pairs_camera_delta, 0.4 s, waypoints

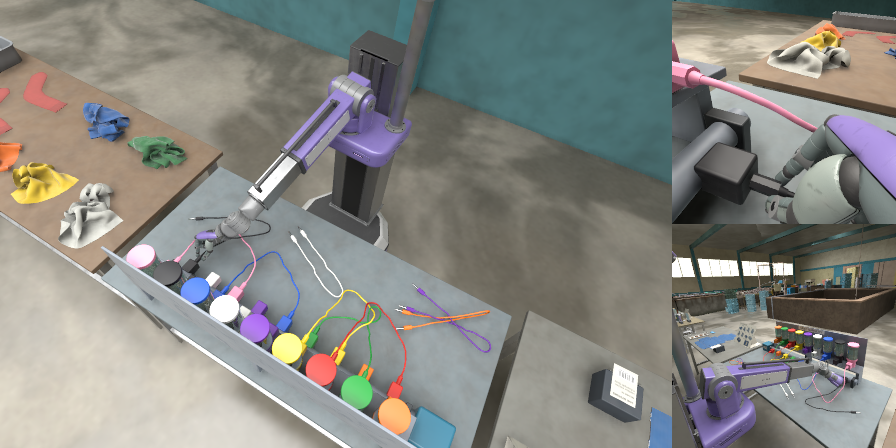R -511 122 1402, -32 85 41, -87 -44 22, 0, tips 14 38 123, 16 63 122, 6 33 71, -8 29 64, -17 31 57. Base. Camera 1309, 6 -56 -83

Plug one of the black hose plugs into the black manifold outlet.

position x=+2 y=-6 z=+6 rotation rx=-0.2 ry=+0.2 rz=+0.2 grip=+1 thumb thumb_x=+2 thumb_y=+9 thumb_z=-3 index index_x=+0 index_y=-3 index_z=-1 middle middle_x=+0 middle_y=+1 middle_z=+8 ring ring_x=+0 ring_y=+1 ring_z=+6 little little_x=+0 little_y=+0 little_z=+6 | base forward=+0 left=-1 turn_left=+0.0
